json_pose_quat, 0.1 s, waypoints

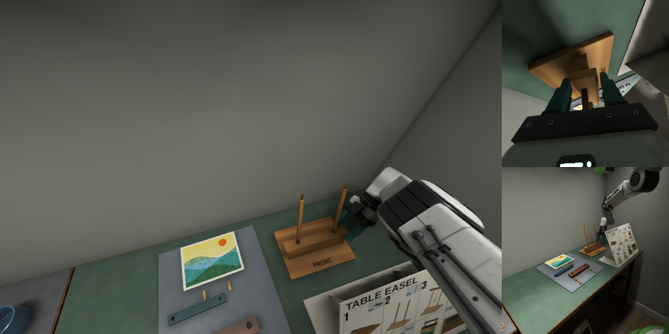R 813 -133 78, -36 49 -80, -93 -26 26, 54. Base. Camera 522 195 721, 68 0 -73, 1 -100 0
{"arm": {"position": [0.813, -0.133, 0.078], "rotation": [0.079, -0.731, 0.603, 0.308], "gripper": 0.054}, "base": [0.000, 0.000, 0.000]}

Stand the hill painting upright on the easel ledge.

{"arm": {"position": [0.819, -0.151, 0.113], "rotation": [0.080, -0.734, 0.601, 0.306], "gripper": 0.057}}
